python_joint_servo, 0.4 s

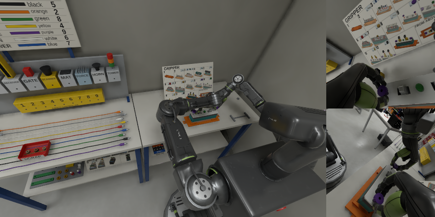R joints 66 37 -46 71 98 -99 -69, 521 -218 110, -1 0 -100, -17 99 0, 19, tips 16 30 124, 24 64 125, 6 64 125, -10 43 56, -22 41 51. L joints 96 4 -98 87 60 -91 105, 523 -46 110, 1 0 -100, -94 -34 -1, 19, tips 15 -28 124, 24 -61 126, 7 -63 125, -10 -43 56, -22 -42 51. Torso joints 352. Base. Camera -38 390 815, 65 -24 -72, -28 -96 7
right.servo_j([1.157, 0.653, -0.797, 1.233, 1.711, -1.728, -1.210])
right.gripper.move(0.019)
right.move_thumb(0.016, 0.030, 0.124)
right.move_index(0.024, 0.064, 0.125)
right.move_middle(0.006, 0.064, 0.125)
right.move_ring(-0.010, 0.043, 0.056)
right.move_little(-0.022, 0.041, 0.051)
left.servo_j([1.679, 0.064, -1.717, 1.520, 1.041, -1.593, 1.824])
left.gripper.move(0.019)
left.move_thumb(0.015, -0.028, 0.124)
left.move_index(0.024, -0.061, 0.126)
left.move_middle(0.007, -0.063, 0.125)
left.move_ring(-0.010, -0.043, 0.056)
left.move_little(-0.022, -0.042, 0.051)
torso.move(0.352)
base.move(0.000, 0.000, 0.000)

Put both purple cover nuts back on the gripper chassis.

right.servo_j([1.147, 0.651, -0.799, 1.233, 1.706, -1.720, -1.216])
right.gripper.move(0.005)
right.move_thumb(0.017, 0.044, 0.120)
right.move_index(0.023, 0.056, 0.123)
right.move_middle(0.006, 0.058, 0.123)
right.move_little(-0.021, 0.041, 0.052)
left.servo_j([1.669, 0.065, -1.723, 1.526, 1.031, -1.590, 1.833])
left.gripper.move(0.004)
left.move_thumb(0.017, -0.044, 0.120)
left.move_index(0.022, -0.052, 0.123)
left.move_middle(0.006, -0.057, 0.122)
left.move_ring(-0.011, -0.042, 0.056)
left.move_little(-0.021, -0.041, 0.051)
